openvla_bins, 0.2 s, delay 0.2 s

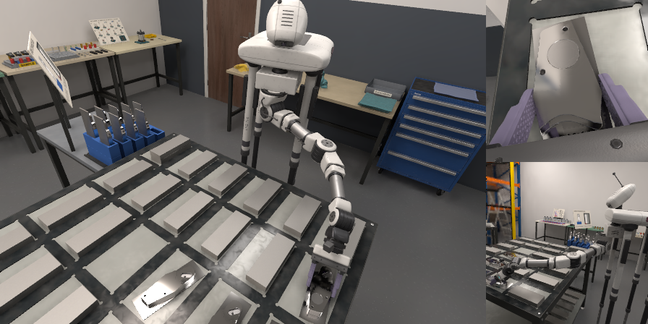R 248 398 851, -34 93 -12, -90 -29 32, 68. Base. Camera 820, 6 -81 -58

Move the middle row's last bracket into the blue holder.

129 116 120 128 128 128 135 128 128 128
